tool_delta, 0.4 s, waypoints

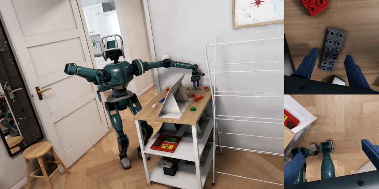R -373 533 1579, 0 100 0, -90 0 -44, 110. L 458 739 2107, 0 100 1, -71 0 -70, 52. Base. Camera 1531, -6 33 94, 99 17 0

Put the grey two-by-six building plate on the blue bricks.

R500500500 L500499518500500500460 B500500500
